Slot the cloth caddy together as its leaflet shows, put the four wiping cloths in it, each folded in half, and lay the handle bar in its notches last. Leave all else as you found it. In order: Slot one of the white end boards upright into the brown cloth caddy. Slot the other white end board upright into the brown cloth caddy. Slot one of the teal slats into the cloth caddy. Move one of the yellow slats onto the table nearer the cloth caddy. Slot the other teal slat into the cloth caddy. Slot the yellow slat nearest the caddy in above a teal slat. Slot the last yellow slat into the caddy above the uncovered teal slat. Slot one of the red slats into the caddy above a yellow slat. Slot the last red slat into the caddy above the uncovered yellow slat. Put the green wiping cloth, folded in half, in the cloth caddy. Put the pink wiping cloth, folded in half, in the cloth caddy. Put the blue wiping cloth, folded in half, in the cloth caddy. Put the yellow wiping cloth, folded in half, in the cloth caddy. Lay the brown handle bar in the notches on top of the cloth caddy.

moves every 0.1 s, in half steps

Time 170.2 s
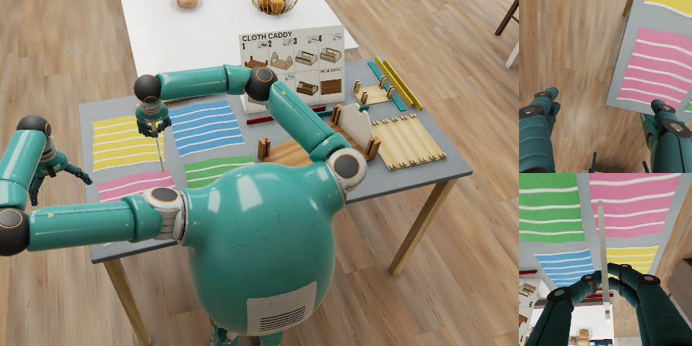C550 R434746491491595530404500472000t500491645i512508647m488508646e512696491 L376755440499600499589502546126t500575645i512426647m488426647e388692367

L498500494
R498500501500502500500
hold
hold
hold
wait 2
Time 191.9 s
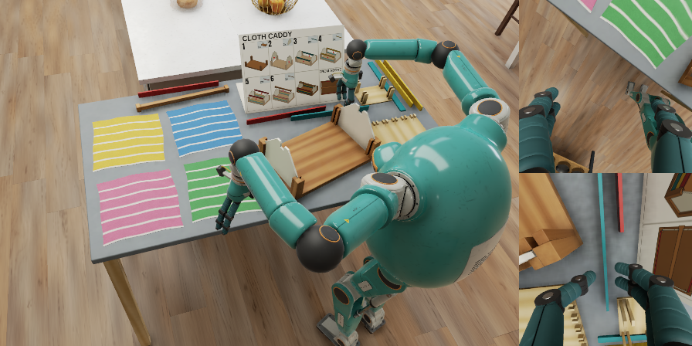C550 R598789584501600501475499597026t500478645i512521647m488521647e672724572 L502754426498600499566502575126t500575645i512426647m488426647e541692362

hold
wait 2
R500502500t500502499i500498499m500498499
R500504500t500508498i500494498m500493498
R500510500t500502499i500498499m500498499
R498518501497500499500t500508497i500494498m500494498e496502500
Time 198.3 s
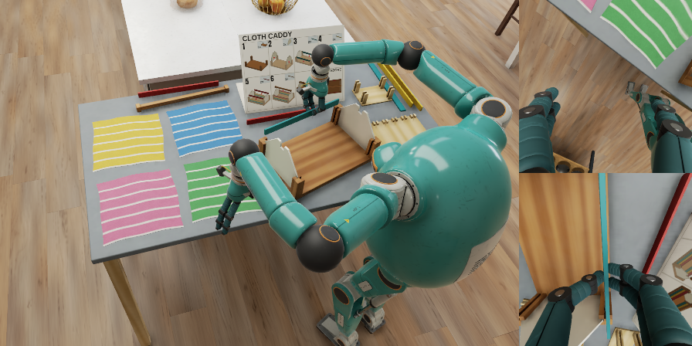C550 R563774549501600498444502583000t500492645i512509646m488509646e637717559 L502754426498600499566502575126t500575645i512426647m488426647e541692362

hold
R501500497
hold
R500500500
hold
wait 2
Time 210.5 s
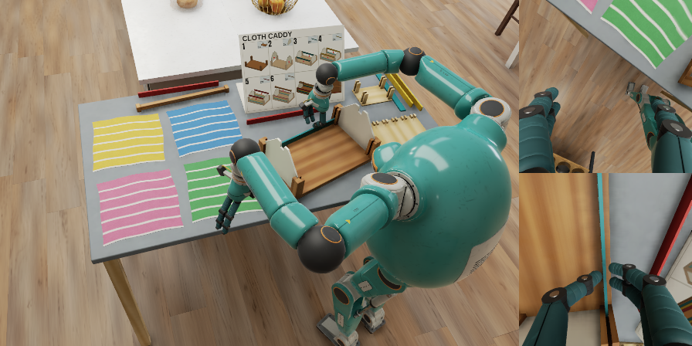C550 R564785549496600507444491582010t500486645i512513646m488513646e641723561 L502753425497600499566502575126t500575645i512426647m488426647e541692361

R500422504500502500500
R505426511500504500500e504454500
R518442523500510500500
R534462538499518498500
R548480551499524498500
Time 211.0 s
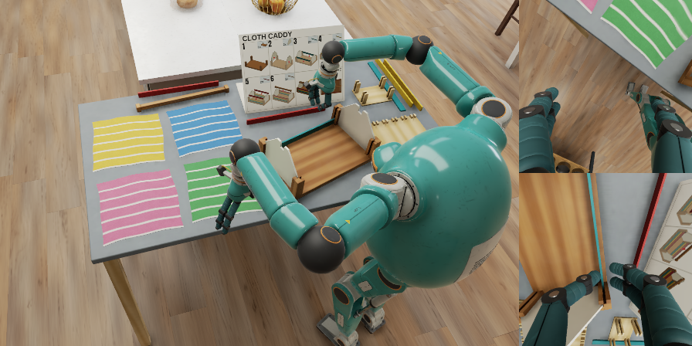C550 R567768553496600508449491585012t500485646i512514647m488514647e644713563 L502753425497600499566502575126t500575645i512426647m488426647e541692361

R556490559502528499500
R559496562502530499500
R559496562502530499500
R558496560502530499500
R558498560502532499500e553492512
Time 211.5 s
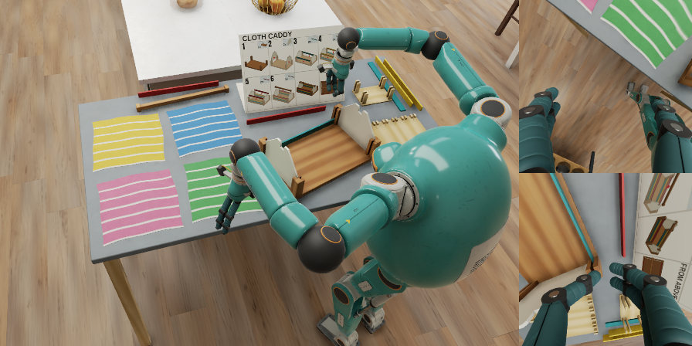C550 R584765571499600510476490597012t500485646i512514647m488514647e660712569 L502753425497600499566502575126t500575645i512426647m488426647e541692361

R557498556502532499500e550490511
R556500550502532499500
R555504546500532500500
R554500544502534499500
R554502544502534499500
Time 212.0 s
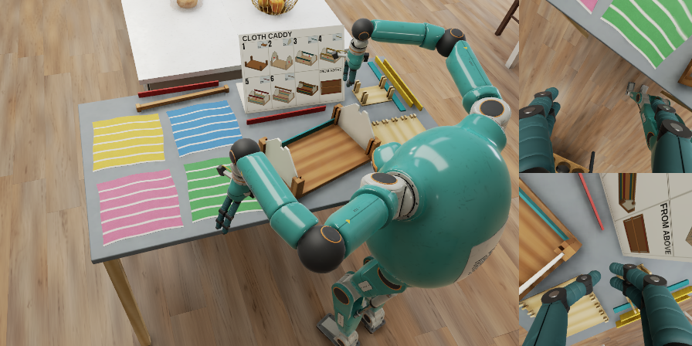C550 R599765585503599511508489599012t500485646i512514647m488514647e673711572 L502753425497600499566502575126t500575645i512426647m488426647e541692361

R550504540502530499500
R530502524500518500500
R510500509500506500500
hold
hold
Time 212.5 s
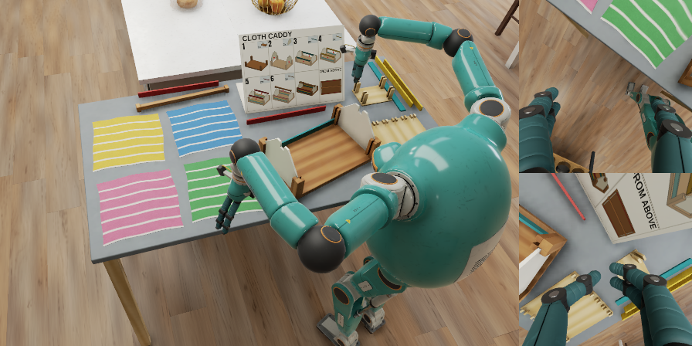C550 R606766591504599511522488597012t500485646i512514647m488514647e678712572 L502753425497600499566502575126t500575645i512426647m488426647e541692361

hold
hold
R498500501
hold
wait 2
R523502518500514500500
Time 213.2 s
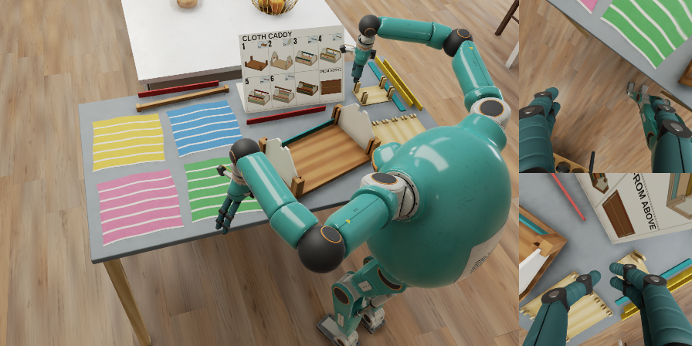C550 R606766592505599511523488597012t500485646i512514647m488514647e678711572 L502753425497600499566502575126t500575645i512426647m488426647e541692361

R547502538502528499500
R557502545502534499500
R556502543502534499500e532492497
R556502543502532499500
R554502544502532499500
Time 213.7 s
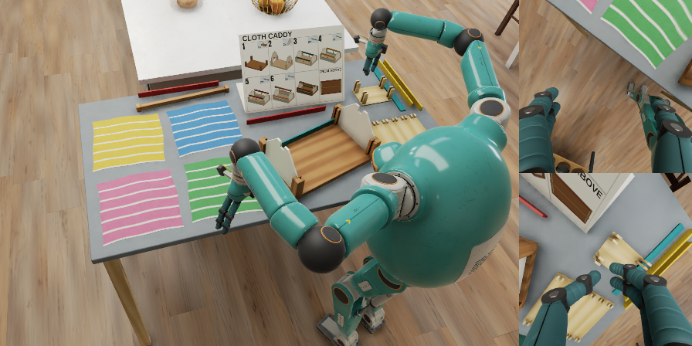C550 R621766604509599511552487585012t500485646i512514647m488514647e686710572 L502753425497600499566502575126t500575645i512426647m488426647e541691361

R554506544502534499500
R555502546502534499500
R556504550502532499500
R557506552502530499500
R558506558502530499500
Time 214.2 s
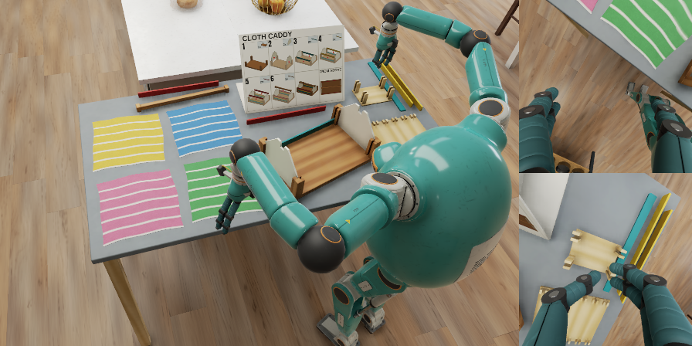C550 R635767616512599509573485567012t500485646i512514647m488514647e692712572 L502753425497600499566502575126t500575645i512426647m488426647e541692361

R559508562502532499500
R559510562502530499500
R559510562502530499500e492502501
R557510562502530499500
R552510560504528500500
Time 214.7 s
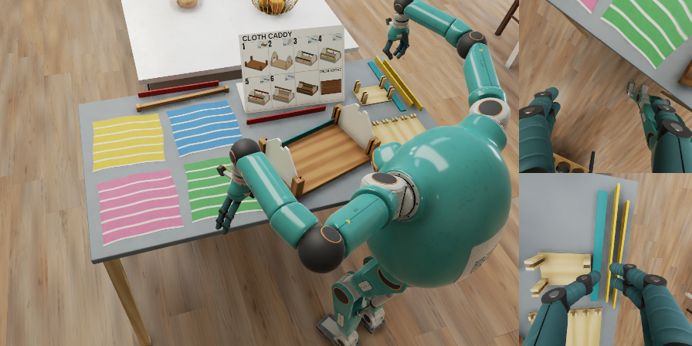C550 R653770635515599505591485540012t500485646i512514647m488514647e690713572 L502753425497600499566502575126t500575645i512426647m488426647e541692361

R541522545504520498500
R530532529502514499500
R515540515
R505544507
R501544502
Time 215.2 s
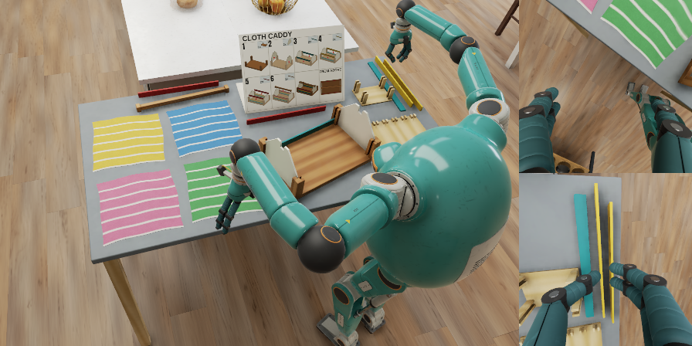C550 R658781641515599505594484531012t500485646i512514647m488514647e686719573 L502753425497600499566502575126t500575645i512426647m488426647e541692361

R500536500
R500522500
hold
R500502500
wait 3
R500502500
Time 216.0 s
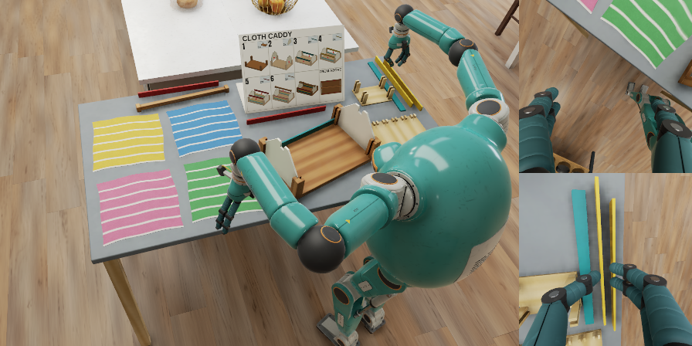C550 R658785641515599505594484531012t500485646i512514647m488514647e687722573 L502753425497600499566502575126t500575645i512426647m488426647e541692361

R500504500
R500512500
R501520497498502501500
R503526497497502503500
R503530497
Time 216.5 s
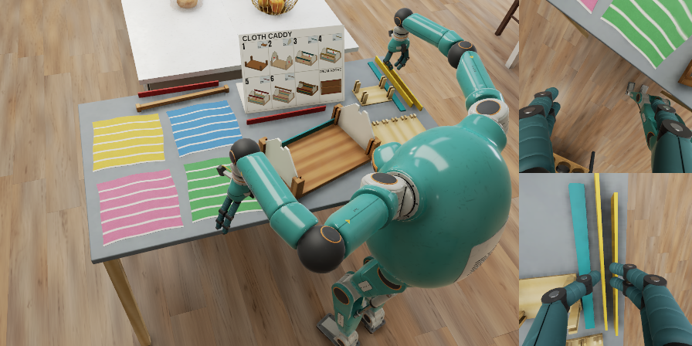C550 R659790640514599503594486531012t500485646i512514647m488514647e687724573 L502753425497600499566502575126t500575645i512426647m488426647e541692361

R501530497
R499526498498500501500
R502522499498502501500
R500518500
R500514500
